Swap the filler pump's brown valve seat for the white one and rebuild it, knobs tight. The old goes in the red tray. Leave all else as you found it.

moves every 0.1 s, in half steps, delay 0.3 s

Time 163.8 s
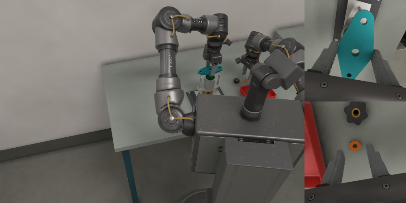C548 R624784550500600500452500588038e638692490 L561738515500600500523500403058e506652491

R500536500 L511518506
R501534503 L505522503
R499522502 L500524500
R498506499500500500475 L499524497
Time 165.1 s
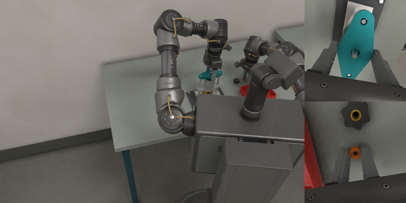C548 R624791550500600500452500588020e638697490 L563747516500600500523500403058e507657494

R501462498
R499476497
hold
hold
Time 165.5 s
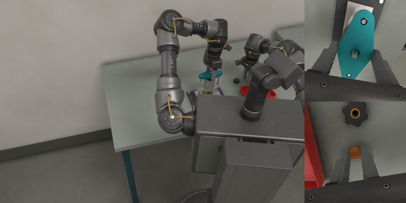C548 R624786550500600500452500588020e638694490 L563747516500600500523500403058e507657494

hold
hold
hold
L500500500
L500502500
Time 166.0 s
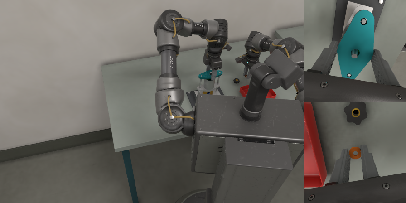C548 R624783550500600500452500588020e638691490 L563747516500600500523500403058e507657494

L500506500
L498506499
L499506497
hold
hold
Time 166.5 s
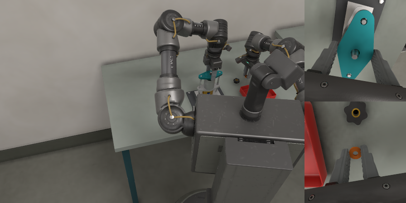C548 R624783550500600500452500588020e638691490 L563747516500600500523500403058e507658494

L500500500
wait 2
L500498500
hold
L500502500
L500506500
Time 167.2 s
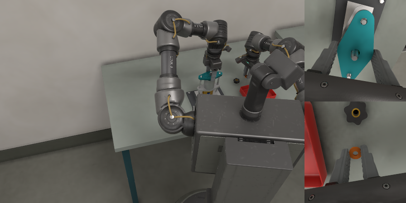C548 R624783550500600500452500588020e638691490 L563748516500600500523500403058e507658495

L500510500
L500508500
hold
L501502498500498500518
hold
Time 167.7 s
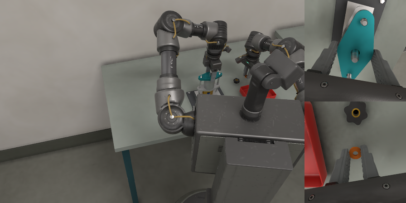C548 R624783550500600500452500588020e638691490 L563750516500600500523500403058e507659495

L501502498500500500500
hold
hold
R500498500
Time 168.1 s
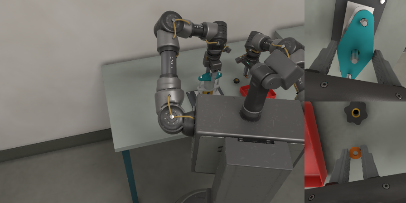C548 R624783550500600500452500588020e638691490 L563750516500600500524500403075e508660496

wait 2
L500498500
L500486500
R500498500 L500472500
R499484497 L497450501
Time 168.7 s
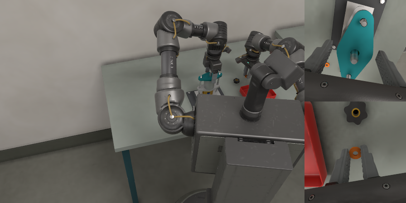C548 R624783550500600500452500588020e638691490 L563750516500600500523500403076e508660496

R492466493 L490438501500500500462e490458476
R469440481 L466444504e468462476
R446422466 L436466509e444476481
R423412454 L406498515e421498491
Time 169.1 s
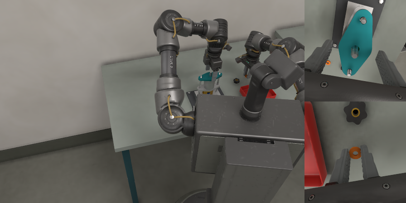C548 R624782550500600500452500588020e638691490 L563745516500600500523500403076e507657494

R411412445 L392528519e411516497
R404412441 L395560518e415536506
R403414440 L407582516e425550512
R404420439 L423596513e440558515
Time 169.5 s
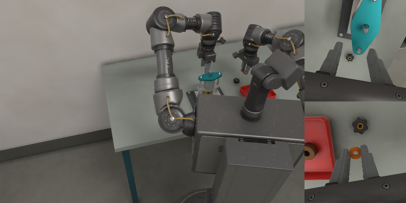C548 R615768544500600501452499588020e638678487 L552737518500600500523500403037e497652490

R400428437 L430606512e448564517
R400444437 L437606511e455566516
R404460441 L439606512e453578515
R427480454 L442600510e457582513
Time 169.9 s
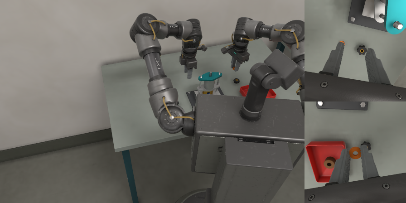C548 R593749531500600501452499588020e630662481 L531755521500600500523500403038e480664493

R453492470 L450588509e459574508
R480498487 L465562506e471548503
L480540503e486528501
L492518502
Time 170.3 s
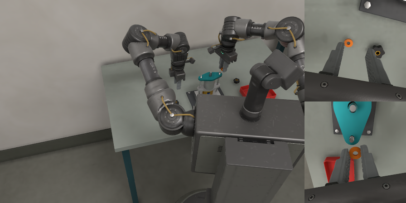C548 R577742520500600500452500588020e623658478 L520774523500600500523500403038e473676495

hold
hold
hold
L500498500500502500500
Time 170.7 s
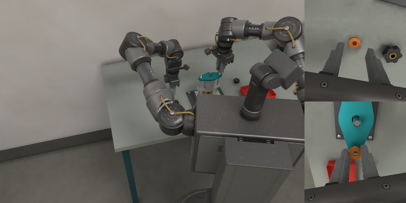C548 R574742519500600500452500588020e621658477 L514784524500600500523500403038e469683496

hold
hold
hold
R500506500 L501514498
R500512500 L503528499
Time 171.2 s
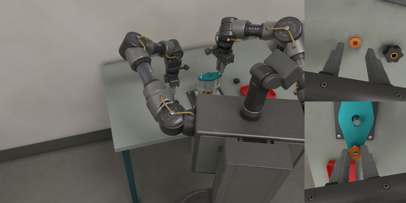C548 R575742519500600500452500588020e621658478 L514783524500600500523500403038e469683496

R502518501 L502536501
R502522501 L502534501
R500520500 L502520501
R500522500500500500504
hold
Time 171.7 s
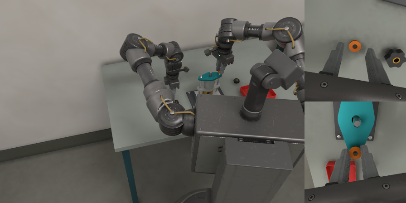C548 R575745519500600500452500588020e622660478 L515789524500600500523500403038e470687497

hold
hold
L500500500500500500475
hold
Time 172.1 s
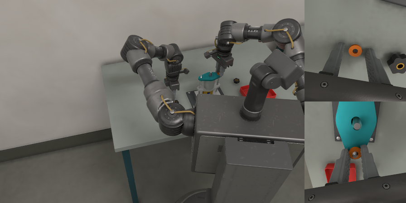C548 R575748519500600500452500588020e622661479 L515790524500600500523500403038e471688497

R500500500
hold
hold
hold
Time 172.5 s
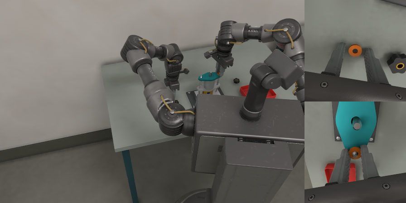C548 R575748519500600500452500588020e622661479 L515790524500600500523500403021e471688497

L501498498
L501486498
L500472500
L500462500
L500464500
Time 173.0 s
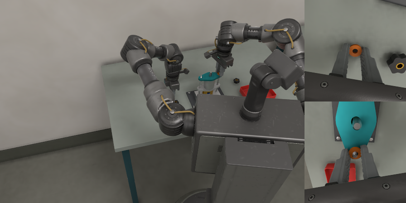C548 R575748519500600500452500588020e622661479 L515790524500600500523500403020e470688497

L500476500
hold
hold
hold
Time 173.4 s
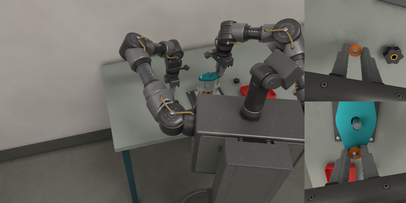C548 R575748519500600500452500588020e622661479 L515783524500600500523500403020e469684496

hold
hold
hold
L500502500
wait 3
L500498500
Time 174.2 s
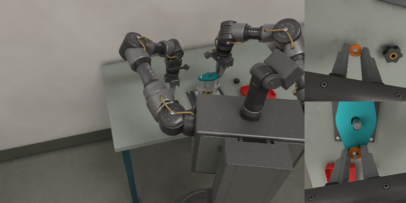C548 R575748519500600500452500588020e622661479 L515783524500600500523500403020e469684496

R500500500500500500518
hold
hold
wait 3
R500498500 L502496501
